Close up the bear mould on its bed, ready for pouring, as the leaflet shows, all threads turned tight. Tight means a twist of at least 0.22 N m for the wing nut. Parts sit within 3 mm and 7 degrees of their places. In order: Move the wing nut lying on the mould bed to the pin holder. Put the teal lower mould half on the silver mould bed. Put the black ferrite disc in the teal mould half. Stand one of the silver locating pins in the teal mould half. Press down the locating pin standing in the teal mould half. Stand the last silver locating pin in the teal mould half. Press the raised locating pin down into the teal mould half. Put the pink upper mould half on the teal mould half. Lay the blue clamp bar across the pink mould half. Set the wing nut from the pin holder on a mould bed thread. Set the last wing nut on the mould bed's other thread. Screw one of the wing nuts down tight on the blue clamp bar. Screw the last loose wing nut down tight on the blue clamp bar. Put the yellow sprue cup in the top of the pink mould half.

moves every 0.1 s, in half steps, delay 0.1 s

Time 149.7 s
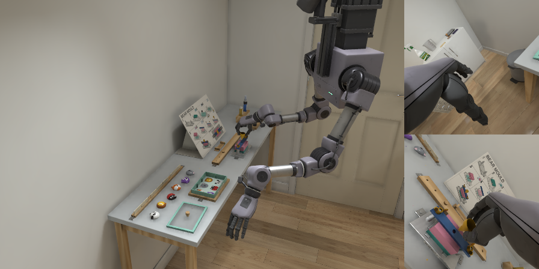C525 R562729735485595528404480517026t514523624i522565626m505565625r488543555l472540551e674687723 L535729523498600500565501576096t515512623i526395624m505394625r484394622l460398603e629682571

hold
hold
hold
hold
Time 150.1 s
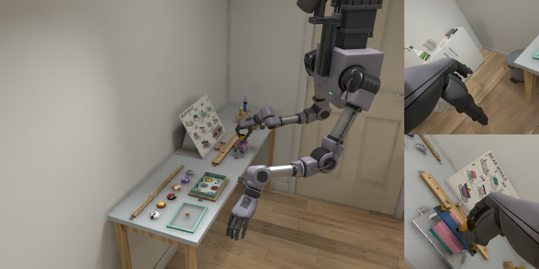C525 R563731735485595528404480517026t514523624i522565625m505565625r488543555l472540551e674687723 L535729523498600500565501576096t515512623i526395624m505394625r484394622l460398603e629682571

hold
R498504499501500498500t503513498
R496508499502500497500
R496510499
R498510499
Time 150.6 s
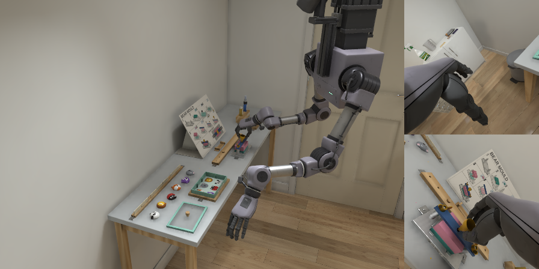C525 R562732735486595529403481517026t515523625i522565625m505564625r488543555l472540551e673687722 L535729523498600500565501576096t515512623i526395624m505394625r484394622l460398603e629682571

R500508500
hold
hold
hold
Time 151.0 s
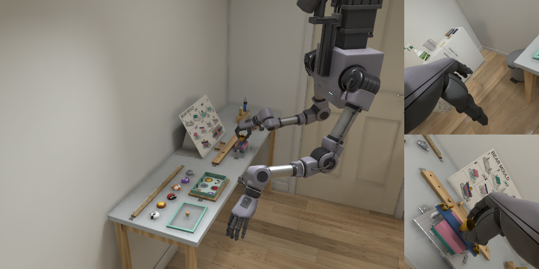C525 R562733735486595529403481517026t515523625i522565625m505564625r488543555l472540551e673687721 L535729523498600500565501576096t515512623i526395624m505394625r484394622l460398603e629682571

R500504500
R498510499
R498512499
R500510500
